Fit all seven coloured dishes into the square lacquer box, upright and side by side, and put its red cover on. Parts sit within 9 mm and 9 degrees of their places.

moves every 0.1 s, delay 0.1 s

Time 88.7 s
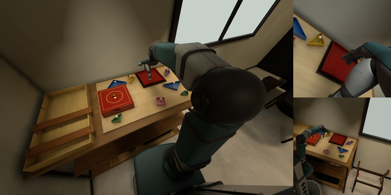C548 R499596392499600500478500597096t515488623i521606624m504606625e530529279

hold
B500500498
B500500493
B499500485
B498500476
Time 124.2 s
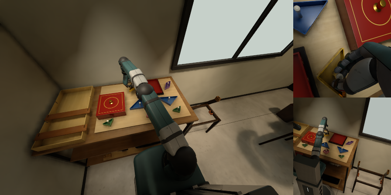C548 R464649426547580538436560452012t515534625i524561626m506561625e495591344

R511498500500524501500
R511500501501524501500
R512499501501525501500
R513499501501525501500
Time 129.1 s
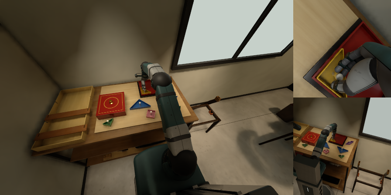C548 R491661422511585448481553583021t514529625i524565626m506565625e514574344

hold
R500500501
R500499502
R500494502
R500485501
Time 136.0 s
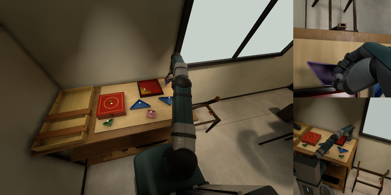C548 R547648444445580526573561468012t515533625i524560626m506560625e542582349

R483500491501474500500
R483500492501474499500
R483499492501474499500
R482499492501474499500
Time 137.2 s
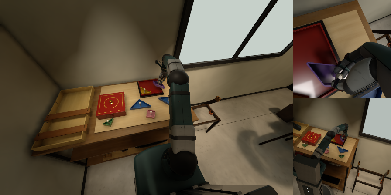C548 R525648432454582466561557556012t515533625i524560626m506560625e533571344

R481499491501474499500
R481499491501474499500
R482500492501475499500
R483501493501477499500
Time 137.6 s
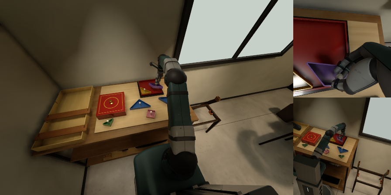C548 R518648428472584453537555575011t515533625i524560626m506560625e529569342

R488507495501484499500
R493512496500491500500
R498510498
hold
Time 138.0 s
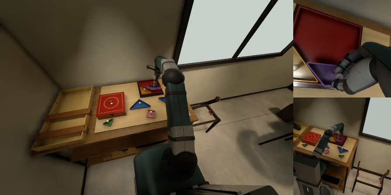C548 R515652426481584449525554580011t515533625i524560626m506560625e527569342

R500499500
hold
hold
R500500500500500500500
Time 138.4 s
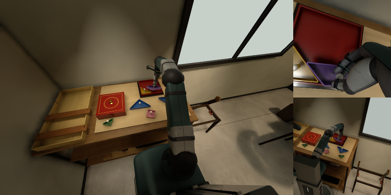C548 R515651426480584449525554580011t515533625i524560626m506560625e527569342

R502501500501502500500
R504502499503504501500
R505504498504505501500
R503505499
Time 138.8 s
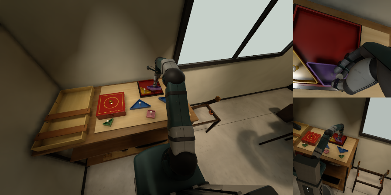C548 R516653426478585453528552581011t515533625i524560626m506560625e528567341

R500508500
R499511500
R500513500
R500513500500500500500
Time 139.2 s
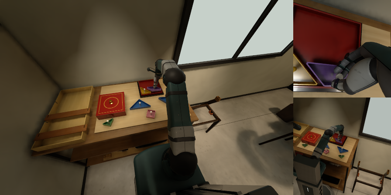C548 R516657426477586454529551581011t515533625i524560626m506560625e528568342

R500512499
R499509497
R499506496
R499504496
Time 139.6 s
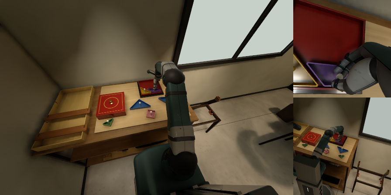C548 R516661425477586454529551581011t515533625i524560626m506560625e528569342

R500502497
R500501498
R500500499
hold
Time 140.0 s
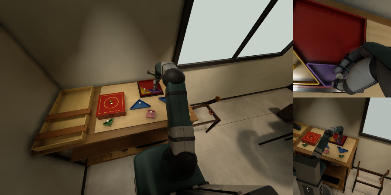C548 R516662424477586454529551581012t515533625i525560626m506560625e528568342

hold
Rt501501500i500499500
Rt500501500i500500501
R500500501t500498500i500502500m500502500
Rt500496500i500504500m500505500
Rt500494500i500506499m500506500
hold
Rt500498500i499503500m500504501
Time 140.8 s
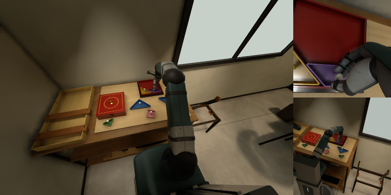C548 R516662424477586454529551581020t515529625i525564626m506563625e528568342

Rm500504501
Rm500505501
R501499501
R501494501
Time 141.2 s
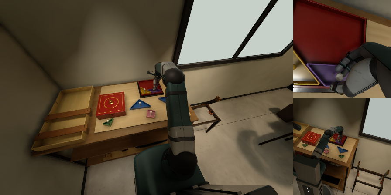C548 R516661424477586454529551581023t515528625i524566626m506564625e528568342

R500485501m500504501
R503477498499502500500m500500501
R509473493499506500500m500498500
R521478484498513501500
